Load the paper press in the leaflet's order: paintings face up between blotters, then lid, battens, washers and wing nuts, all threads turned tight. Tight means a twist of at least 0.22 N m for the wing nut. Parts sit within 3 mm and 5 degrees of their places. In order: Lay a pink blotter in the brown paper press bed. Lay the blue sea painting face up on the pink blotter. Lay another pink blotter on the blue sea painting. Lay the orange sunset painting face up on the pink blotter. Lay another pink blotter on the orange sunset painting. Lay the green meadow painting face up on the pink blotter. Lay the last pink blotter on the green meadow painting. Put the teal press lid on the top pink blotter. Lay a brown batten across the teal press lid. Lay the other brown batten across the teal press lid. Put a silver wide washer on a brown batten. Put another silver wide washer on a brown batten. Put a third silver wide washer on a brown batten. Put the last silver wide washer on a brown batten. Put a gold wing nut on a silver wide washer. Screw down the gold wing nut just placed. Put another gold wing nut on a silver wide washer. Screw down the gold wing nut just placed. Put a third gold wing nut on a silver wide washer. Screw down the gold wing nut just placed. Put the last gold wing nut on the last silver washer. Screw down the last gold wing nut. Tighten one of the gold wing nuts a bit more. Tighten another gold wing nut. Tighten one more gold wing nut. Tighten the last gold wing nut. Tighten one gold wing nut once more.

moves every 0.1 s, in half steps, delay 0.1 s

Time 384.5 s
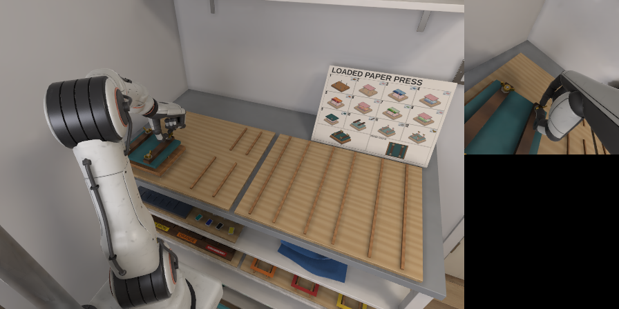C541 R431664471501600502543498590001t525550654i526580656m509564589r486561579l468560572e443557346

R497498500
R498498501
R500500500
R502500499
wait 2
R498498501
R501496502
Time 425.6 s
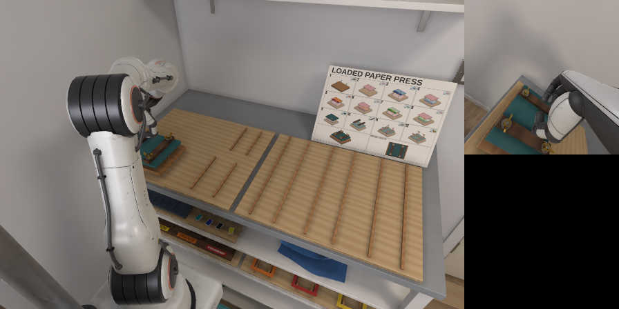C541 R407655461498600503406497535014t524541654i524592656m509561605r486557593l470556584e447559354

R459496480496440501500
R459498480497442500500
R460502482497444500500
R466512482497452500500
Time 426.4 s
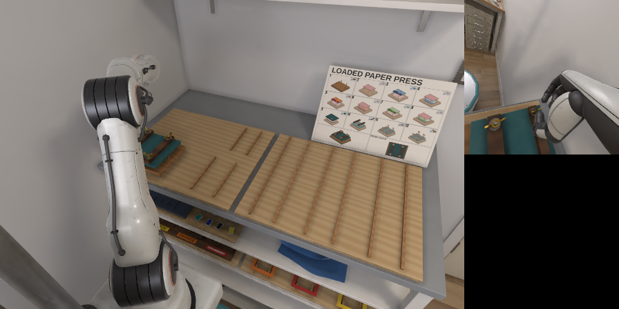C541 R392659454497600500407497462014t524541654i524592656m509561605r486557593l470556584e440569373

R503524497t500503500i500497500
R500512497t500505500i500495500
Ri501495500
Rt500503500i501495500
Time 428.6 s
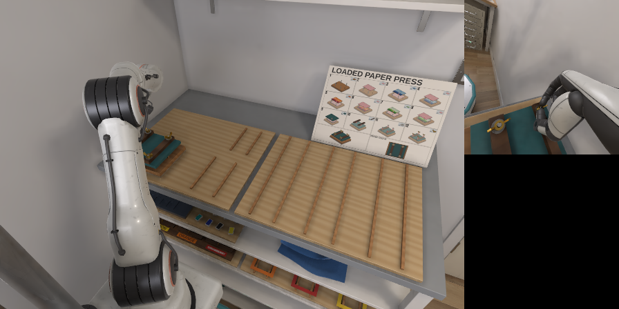C541 R392665454497600499404497474000t524549655i526580656m509562591r486558581l469559573e441569372

R504498499503558500500
R504498499503562500500t502509496m500501499r500502499
R504498499503562500500
R504498499503558500500
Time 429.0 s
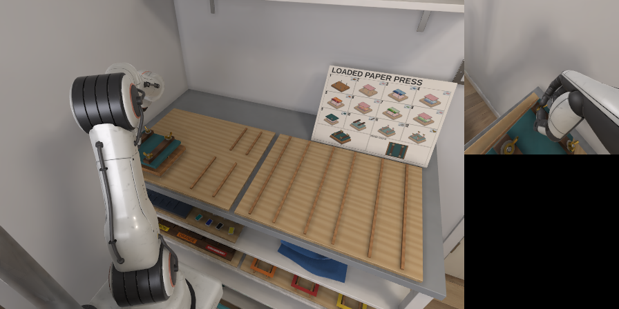C541 R393665455497600500401497516001t523549654i526580656m509563589r486560580l469559573e443562360

R504498499503552500500
R504498499502546499500
R503498500502540499500
R503498500503538500500
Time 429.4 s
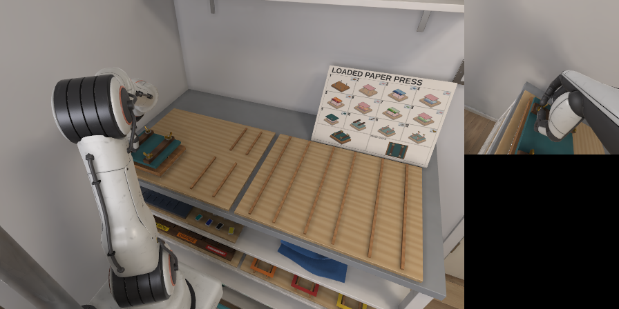C541 R393665455497600501416497553002t522549654i526580656m509564589r486561579l469559572e443557348

R506498500502538499500
R506498500502538499500
R506498500502538499500
R506498500502536499500
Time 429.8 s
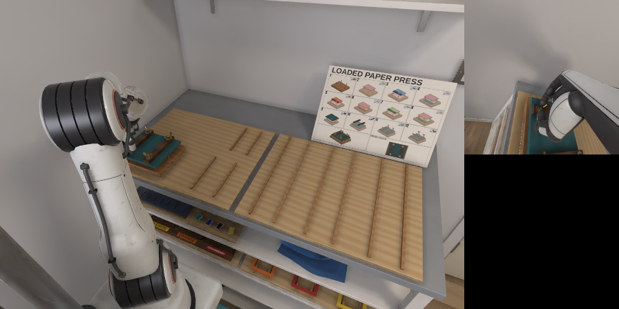C541 R393665455497600502434497575002t521549655i526580656m509564589r486561579l469559572e443556342

R507498499502534499500t507511496
R507498499502532499500
R507498499502530499500
R506498500500528497500
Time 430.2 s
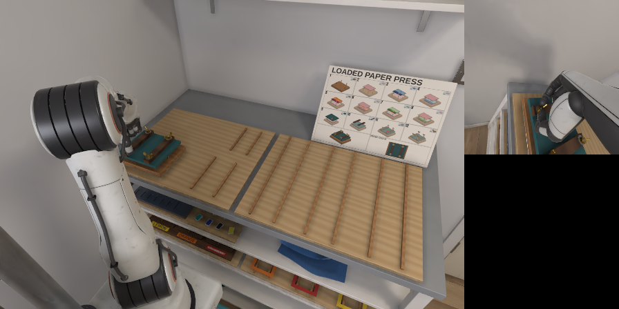C541 R393665455498600503455496589002t520549655i526580657m509564589r486561579l469559572e443555338

R506500500500522497500
R507500499500516500500
R507498499500512500500t510511495i501492496
R507500499499512498500
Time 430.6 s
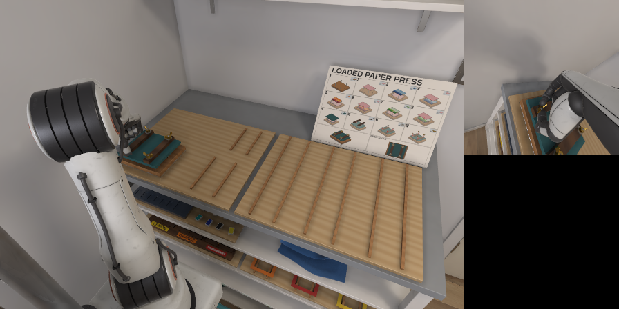C541 R393665455498600504469496595002t519549655i526580657m509564589r486561579l469559572e443555336

R507500499500512497500
R507498499500512497500
R507498499499512498500
R507498499499514498500
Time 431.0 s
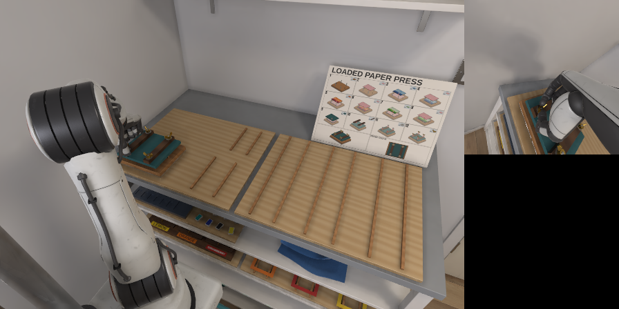C541 R393665455499600504476496597002t519548655i526580657m509564589r486561579l469559572e443555336

R507498499499516498500
R507498499499516498500
R507498499499516498500
R506498498500516497500
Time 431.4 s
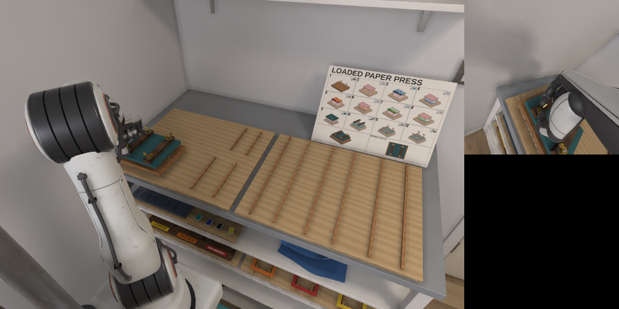C541 R393665455499600504484496599003t518548655i526580657m509564589r486561579l469559572e442555336

R506498498500516497500
R506500498499516498500
R507500499499516498500
R502498499500496500500
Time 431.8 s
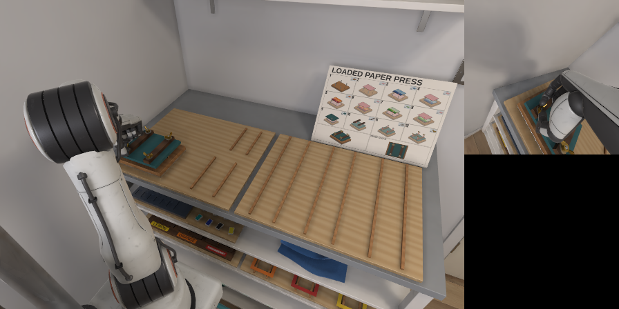C541 R393665455499600504493496600003t518548654i526580657m509564589r486561579l469559572e442555336

hold
hold
hold
hold
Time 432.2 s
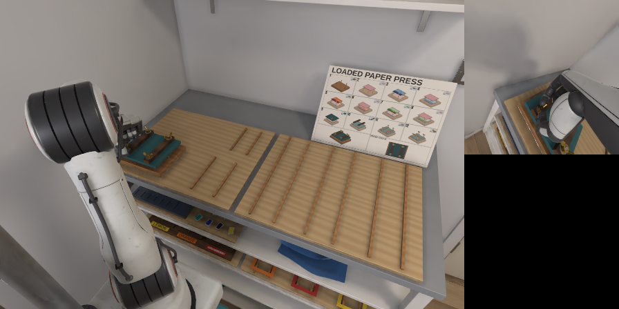C541 R393665455499600504490496599003t518548654i526580657m509564589r486561579l469559572e442555336

R504498499500490497500t507508497i501495498
R504500499499476496500t502502500i500499500
R504500499497472497500t500499500i500501500
R504500499499474498500t499498500i500502500
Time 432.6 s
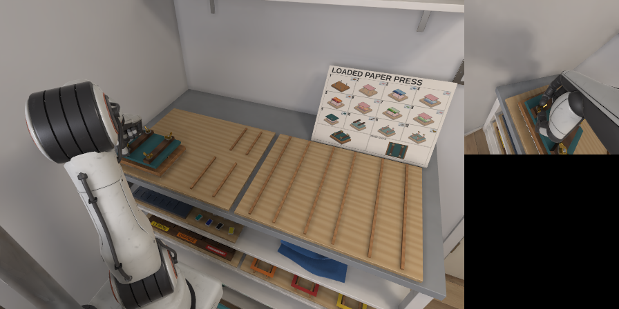C541 R393665455500600504480496598002t519548654i526580657m509564589r486561579l469559572e443555336

R504500499500478500500t499497500i500502500
R503498500500482500500t499497500i499503500
R503484500501488502500t501494500i498509500m500499504r500499502l500499502
R503468500501494502500t504495500i499509500m500498509r500495505l500499504
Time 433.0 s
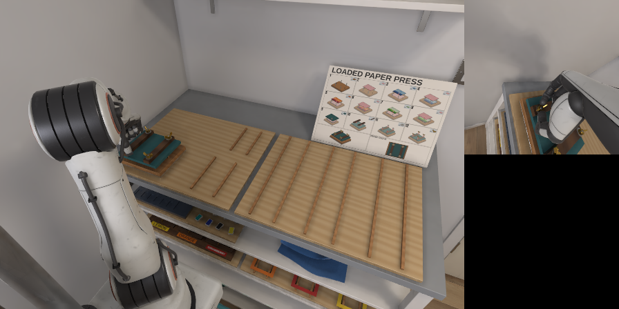C541 R393665455500600503463497593007t518545655i526583657m509564589r486561579l469559572e443555337

R507464508500490500500t504498500m500497511r500497508l500498504
R510474518497480500500t504500500m500499510r500499505l501498507
R515482527498472501500m500500507r500500503l501498506
R516486531501468502500r500500503l500501504
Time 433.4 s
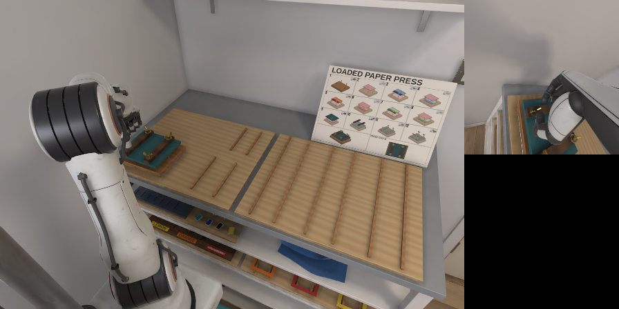C541 R394659457500600503454497589014t523541654i525592657m509561601r486557587l469557578e444555337

R518488532500464500500l501500503
R520490538500458500500r500500503l501500502
R523490544500454503500r500500503
R525488550500448503500r500500503l500499501
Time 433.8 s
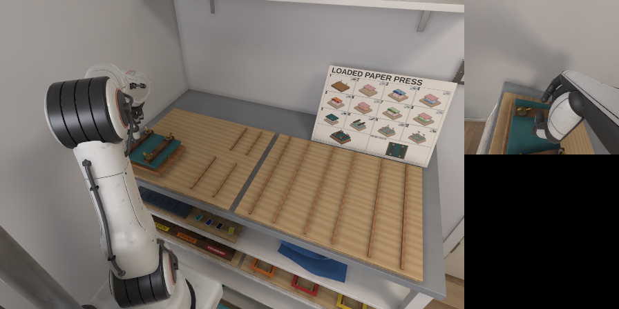C541 R398657464499600503431497573014t524541654i525592657m509561605r486557590l470556583e444557347

R526490551500444500500m499501501r500500503
R526494551500444500500
R528498550498446501500
R524512540498456501500
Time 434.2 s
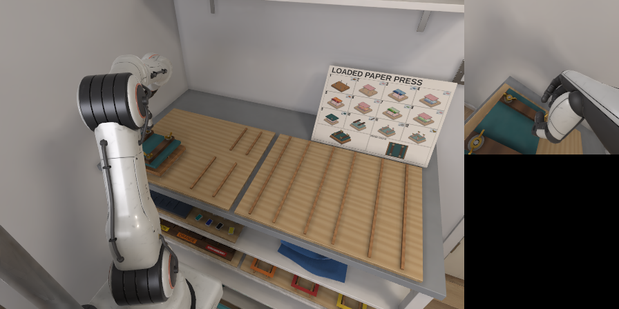C541 R402654476498600503408497539014t524541654i525592657m509562605r486557594l469555584e445565366

R517526528500470500500
R508536512500486500500
R504538502499496498500
R503534497
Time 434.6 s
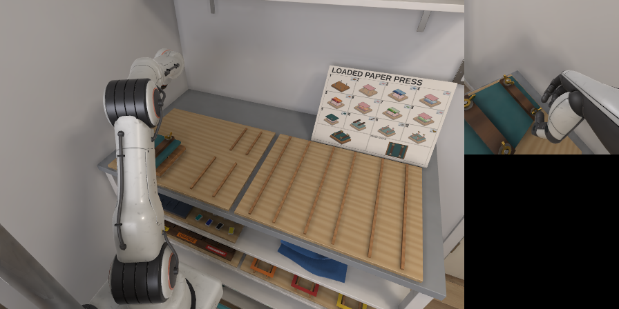C541 R406659483496600502401496515014t524541654i525592657m508562605r486557594l469555584e446574380

R500522497t500503500i500497500
R500510497t500505500i500495500
Ri500495500
Ri500494499
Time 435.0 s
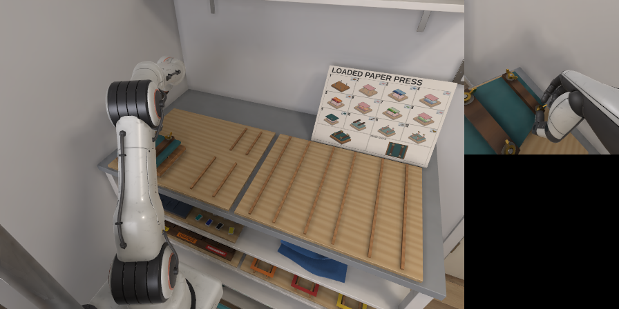C541 R406665483497600501401497515010t524544654i525590657m508562605r486557594l469555584e446576382

Rt500502500i500494499
Rt500502500i501495500
Rt500503500i500495500
Rt500499500i500495500
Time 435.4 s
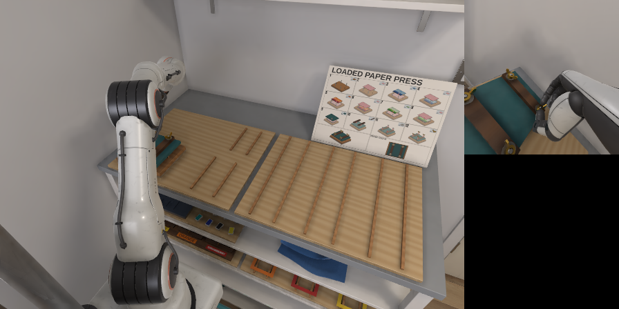C541 R406665483497600501401497515005t524547655i525584657m508562605r486557594l469555584e446576382

Rt500500499i500498499
Rt501504498i501496497m500500498r500500497l501500498
Rt501507497i501495496m500500495r500500496l501501496
Rt501503499i501497498r500500496
R502496496t501503499i501496498m500500495r500500496l501501496
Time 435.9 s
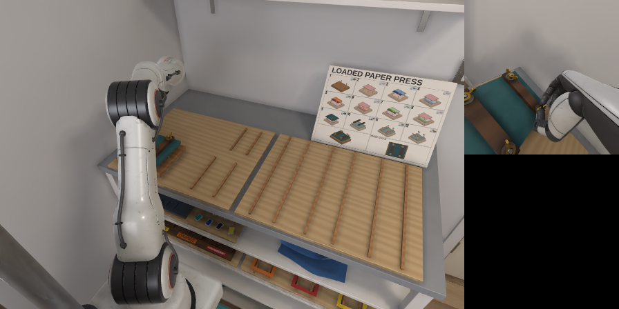C541 R406665483497600501401497515002t524549654i526582656m509562603r486557591l470556582e446576382

Rm500500496r500500496l501501497
Rt501504499i500495498m500500496r499500496l500501497
Rt501505499i501494498m500500496r499501496l500501497
Rt501506498i501493497m500500496r500501496l500501497
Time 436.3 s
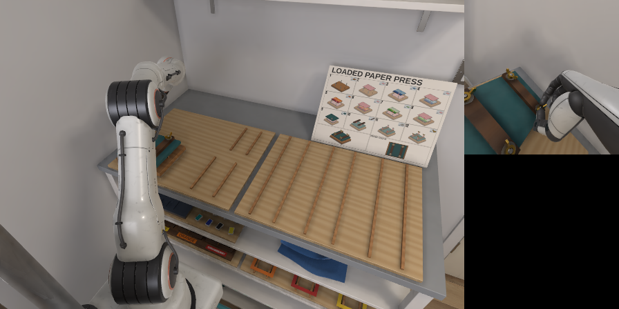C541 R406665483497600501401497515002t524549654i526582657m509562597r486557586l470557578e446576382

R500496497501502502500t501507497i501492496m500500496r500501496l500501497
R500498497501516502500t501508497i501491495m500501496r500501497l500501497
R503496497500530500500t502508497r499502498
R503496497500540500500m500502498r499502498
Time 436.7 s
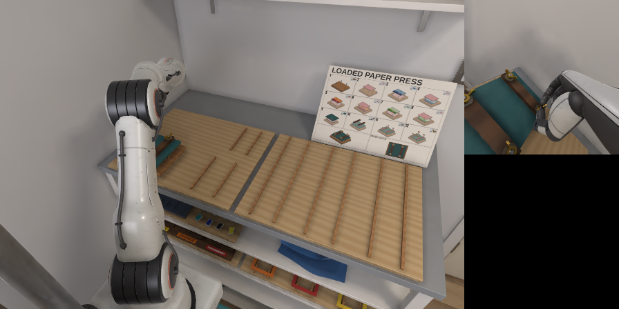C541 R406665483497600501402496520001t523549654i526581657m509562591r486558582l469559574e446574380

R503496497500546500500
R503496497503544500500t505509497i502491496r500502499
R503496500503540500500
R503496500503538500500
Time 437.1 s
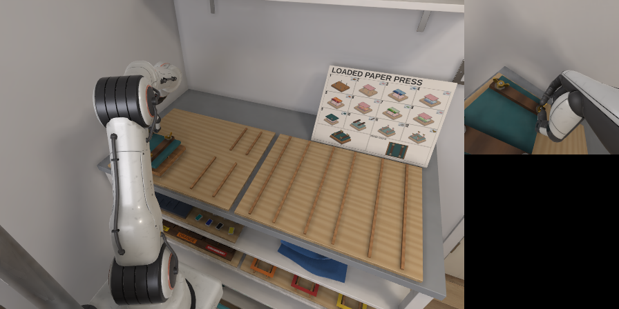C541 R406665482497600502413497549002t519549654i526581657m509564589r486560580l469559573e446568372

R503496500502538499500
R504496499502530499500
R504496499502520499500
R503496500502514499500
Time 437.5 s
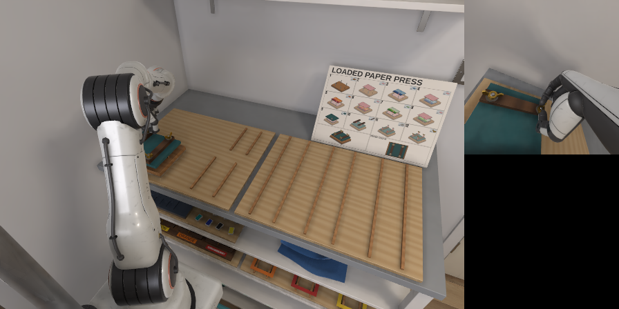C541 R406665482498600503427497569002t518549654i527581657m509564589r486561580l469559573e444564366

R503496500500514500500t508510496i501490495
R504498499500516500500
R504498499500516500500
R502498499500500500500
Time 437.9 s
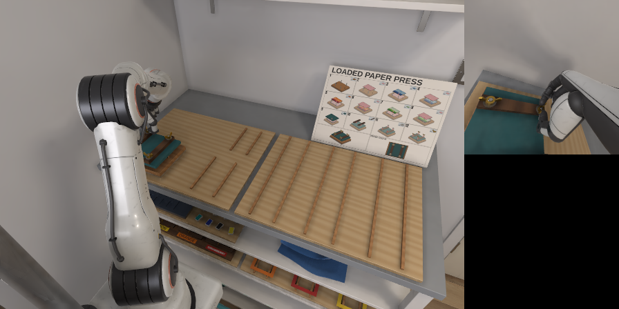C541 R406665482498600503434497575002t516549654i527581657m509564589r486561580l469559573e444563364

hold
hold
hold
hold
R504498499500488500500
